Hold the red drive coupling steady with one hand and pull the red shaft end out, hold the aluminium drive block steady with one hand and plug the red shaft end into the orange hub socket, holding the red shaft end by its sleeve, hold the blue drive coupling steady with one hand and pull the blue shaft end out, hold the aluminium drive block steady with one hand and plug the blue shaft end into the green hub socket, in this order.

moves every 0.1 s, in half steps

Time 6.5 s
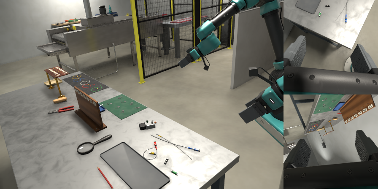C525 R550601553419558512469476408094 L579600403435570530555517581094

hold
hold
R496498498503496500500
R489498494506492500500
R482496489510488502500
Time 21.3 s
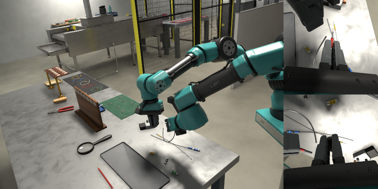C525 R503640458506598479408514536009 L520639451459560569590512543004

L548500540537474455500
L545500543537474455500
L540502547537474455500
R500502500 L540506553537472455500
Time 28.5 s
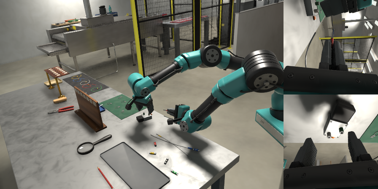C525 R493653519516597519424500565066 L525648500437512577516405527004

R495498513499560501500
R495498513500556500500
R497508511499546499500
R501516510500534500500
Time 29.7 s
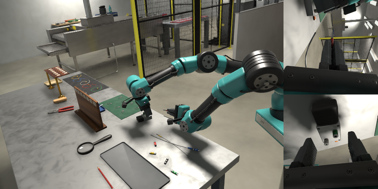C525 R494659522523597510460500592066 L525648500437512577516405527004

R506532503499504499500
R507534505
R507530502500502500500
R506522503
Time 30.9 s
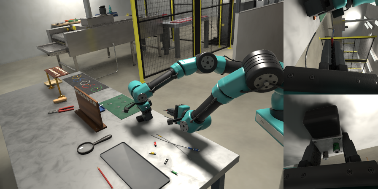C525 R495667523523597509463500593044 L525648500437512577516405527004

R500500500500500500490
R500500500500500500490
R500500500500500500490
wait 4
R500494500 L497504497500502500500
R500488500 L495508494499504499500
R500478497500502500500 L486510497500506497500
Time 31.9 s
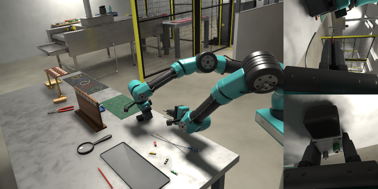C525 R495665523524597509463500593044 L524649499439512578515405527004

R502474496500506500500 L477508505
R503472492500514500500 L474504510
R503474486500524500500 L477500513
R507476480500532500500 L483500511
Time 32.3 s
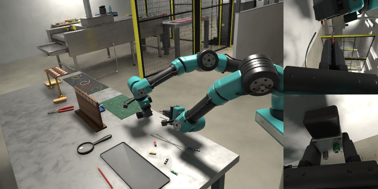C525 R496660521525597506476500597044 L519650502440512579515405526004

R508478476500538500500 L488500508
R508478476500540500500
R508480476500540500500
R508480476500538500500
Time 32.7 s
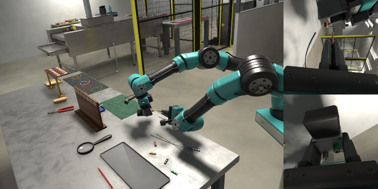C525 R498655515526597499505500600044 L518650502440512579515405526004

R508480476500538500500
R507480478500540500500
R507480478500540500500
R507480478500536500500
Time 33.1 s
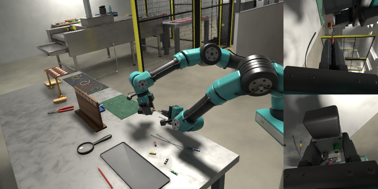C525 R499651510524597492534499594044 L518650502440512579515405526004

R505482479501534501500
R505486485500526500500
R502490490500516500500
R502496496500508500500
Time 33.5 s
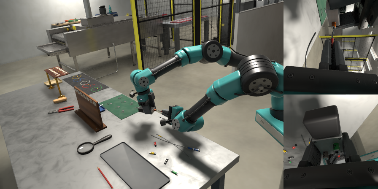C525 R500649507523597488549499587044 L518650502440512579515405526004

hold
hold
hold
L500500500503500497500
L500498500509500495500
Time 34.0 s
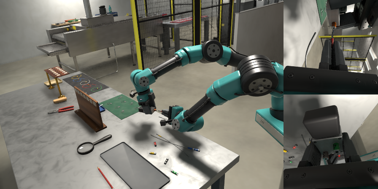C525 R500649507523597488550499587044 L518650502440512579514404525004

L499498501517500489500
L497496500525498486500
L496496501526498487500
L497498503523498490500
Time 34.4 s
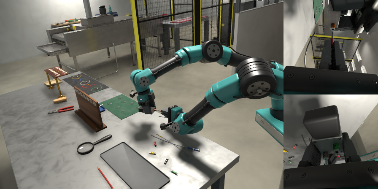C525 R500649507523597488550499587044 L517649503440504580505400508004

L497500503515498492500
L496498501507498496500
L499498501504500499500
hold
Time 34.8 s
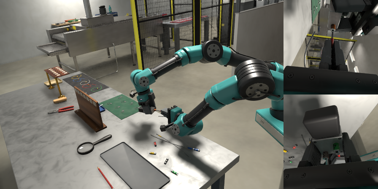C525 R500649507523597488550499587044 L517649503439501579502400502004

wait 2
L497500500
L494500503499498501500
L494500505
L496500504
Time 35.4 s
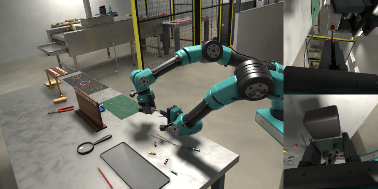C525 R500649507523597488550499587044 L516649503439501579502400503004

L494500503499500501500
L496500501494500503500
hold
L499500501501500499500
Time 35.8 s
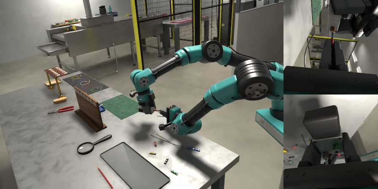C525 R500649507523597488550499587044 L515649504439502579504400505004

L497500503507500496500
L499500501512500495500
L499500501
L497500500499500501500
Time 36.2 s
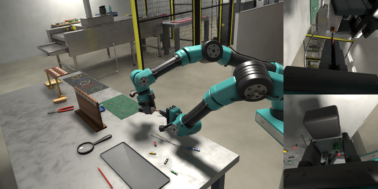C525 R500649508523597488550499587044 L515649504439499579501400500004

L499500501493500504500
L499500501
hold
hold
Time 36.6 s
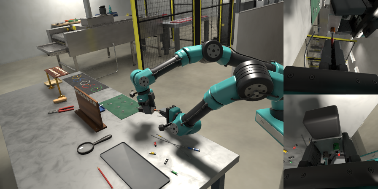C525 R500649508523597488550499587044 L515649504439500579503400503004

L497500503500498500500
L496500504501496501500
L494500503
L494500503501502501500
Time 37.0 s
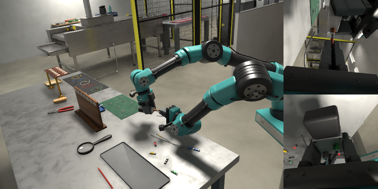C525 R500649508522597488550499587044 L514649504438499578503400502004

L496500501501504501500
L496500501500504500500
L494500503499504499500
L494498503497502497500
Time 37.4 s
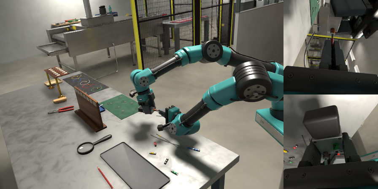C525 R500649508522597488550499587044 L514649505440500580503400502004

L494498503497498494500
L496498504497496497500
R503500497
L497500503501498501500
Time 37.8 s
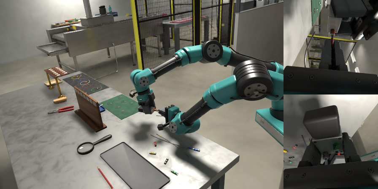C525 R500649508522597488550499587044 L514648505439502579501400504004

hold
L497502503501500501500
hold
hold
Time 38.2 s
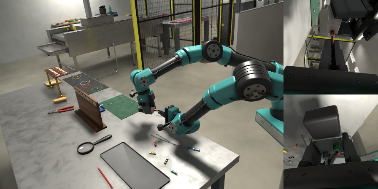C525 R500649507523597488550499587044 L513649505438501579502400503004

hold
L501500499
L504500499
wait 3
L500500500
L499500501
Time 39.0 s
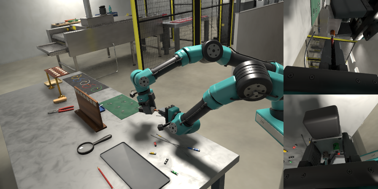C525 R500649507523597488550499587044 L513649505438501579502400503004

L497500503
L496500504500500500516
hold
hold
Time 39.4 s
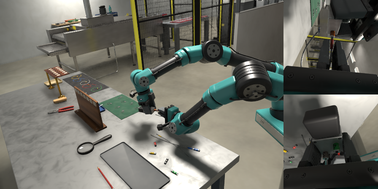C525 R500649507523597488550499587044 L513649505438501579502400503015

hold
hold
hold
L505500493
L511500485
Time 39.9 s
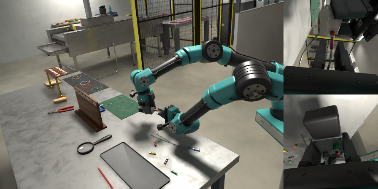C525 R500649507523597488550499587044 L513649505438501579502400503020

L521500473
L529502463
R499500501500494500500 L530500459
R498504504500486500500 L530500462
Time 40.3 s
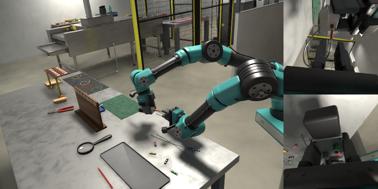C525 R500649507523597488548499588044 L519649498438501579502400503020

R498510510500474500500 L524500470
R497512514500464500500 L515498481
R495514515500458500500 L506500492
R495514515500456500500
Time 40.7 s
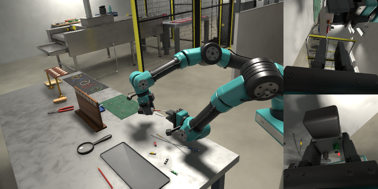C525 R500651510525597494525500597044 L522648493438501579502400503020

R496514517500454500500
R495514515500454500500
R495514515500454500500
R495516515500456500500
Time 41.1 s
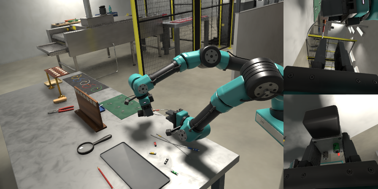C525 R499655514526597502491500600044 L522649493438501579502400503020

R497520514500462500500
R498526510500470500500
R498534504500482500500
R499536501499492501500
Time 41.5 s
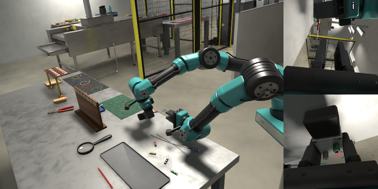C525 R498659516525597508469500595044 L522648493438501579502400503020

R499532501
R500522503
R500516500
R500508500
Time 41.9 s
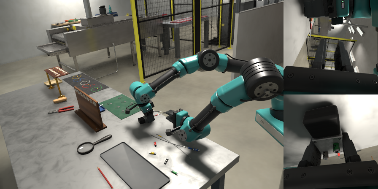C525 R498666516524597508467501595044 L522648493438501579502400503020

R500504500
hold
hold
R500500500500500500522 L503500497494506505500
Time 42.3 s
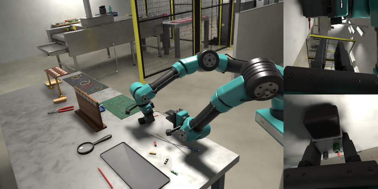C525 R498667516524597508467501595044 L522648493438501579502400503020

L507502493487512509500
L513502485475522517500
R499498499 L517502480466530525500
R499492499 L518502475460536531500
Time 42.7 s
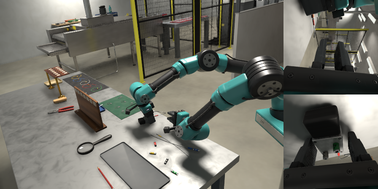C525 R498667516524597508467501595066 L525649490451508587517403518020

R496486498 L519504477460538531500
R493476498 L521502475460540534500
R493468495500500500460 L520504474462540535500
R499456490497504500460 L521504473463540537500
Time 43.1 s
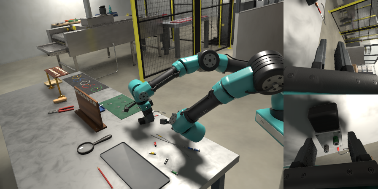C525 R497662515524597508467501595061 L529650484474524593548419535020

R508450482492508500460 L521504473464540535500
R525444469479514500468 L520504474467542535500
R545440451467522500500 L518502473467544538500
R559442440460528498500 L520502474468544540500
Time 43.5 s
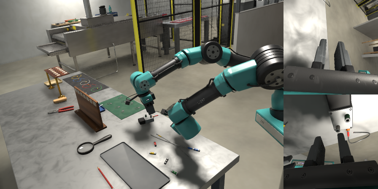C525 R502650509524597491478514596025 L533650478493543590577445532020

R567446434456532499500 L518502473470544538500
R571450430453534499500 L518504473471544537500
R571456430452534498500 L518504473474544537500
R573464428451534496500 L520504471474546537500
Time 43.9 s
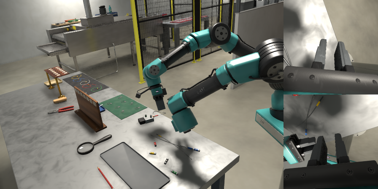C525 R516639493517588455501545589020 L537651472506561579596475511020

R571470430450534499500 L518504470474548537500
R570478434450534499500 L517502471476548539500
R564484439455532498500 L515502472477548537500
R547492454466524498500 L514502471479548536500
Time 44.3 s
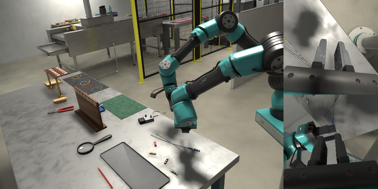C525 R531634479503567425521573566020 L541651465512576563597503478020

R532498470477516499500 L516504470479550536500
R515500487489508499500 L514502471479550536500
L514502471480550534500
R500500500 L513502469482552533500
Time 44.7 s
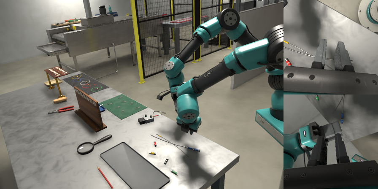C525 R535634475497559419526579556020 L544652458511588546578521441020

L511500471482552533500
L511500471482552533500
L511500471483552532500
L511500471482552530500
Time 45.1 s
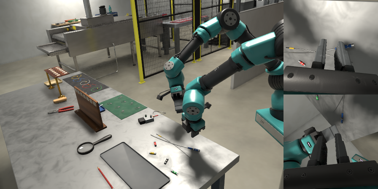C525 R535634475497559419526579556020 L546652452504595531543527414020

L511500471482554530500
L511500471482556530500
L511500471483556529500
L511498474483554529500
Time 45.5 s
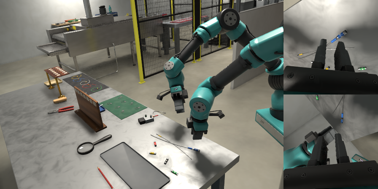C525 R535634475497559419526579556020 L548652446494598521504521402020

L510500475485552528500
L508502476485552525500
L505508476485548522500
L501520486489532515500
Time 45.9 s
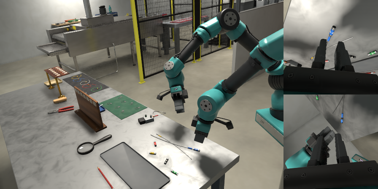C525 R535634475497559419526579556020 L550653440480597514459504409020

L497530494494518511500
L496530501497508506500
L496522501
L496512501
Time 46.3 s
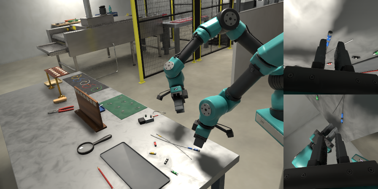C525 R535634475497559419526579556020 L550658440477596513451500413020

hold
hold
hold
L499508501
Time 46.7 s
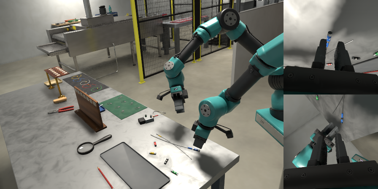C525 R535634475497559419526579556020 L549659440477596513451500413020

L496518504501502501500
L491528508
L490534509
L491532508
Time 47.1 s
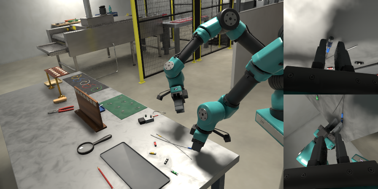C525 R535634475497559419526579556020 L548665442476596514450500413020

L494526505
L494516503
L496510501
hold
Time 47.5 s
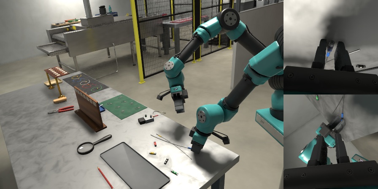C525 R535634475497559419526579556020 L547668442477596514450500413020

L497508500500500500480
hold
hold
L493508495
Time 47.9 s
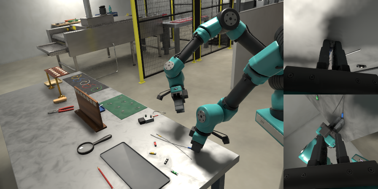C525 R535634475497559419526579556020 L547668443477596514450501413009

R500502500
R500500500
hold
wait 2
R505504487491502502500 L497498497
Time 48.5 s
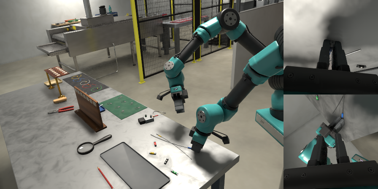C525 R535634475497559419526579556020 L547668443477596514450501413009

R510506472484506506500 L497484497
R516510453474510510500 L499458499
R521514437465512513500 L500438500
R516518437470510511500 L500428500500504503500
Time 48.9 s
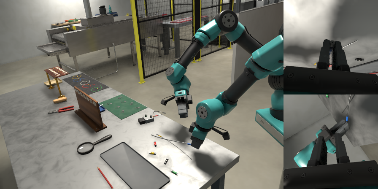C525 R538636465488543411523589540020 L547660442476596514450500413009

R508514444478508509500 L500428500498510504500
R502510458488504505500 L499432499494520508500
R498508474 L499438499491530514500
L499454496491528514500
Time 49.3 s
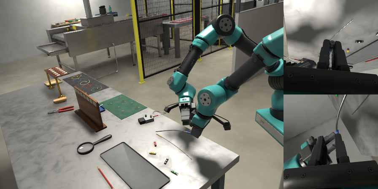C525 R539638457483534407520593530020 L546647442473595514441495420009

R500500497 L499472499494520511500
L497488500497510506500
L500496500
hold
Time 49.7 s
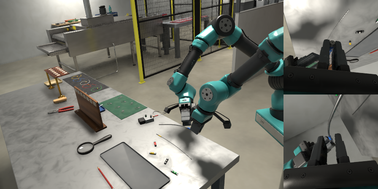C525 R539639456483534407520593530020 L546641442469594514432488428009

hold
R499500493
R498502486499500499500
R498504477496498498500
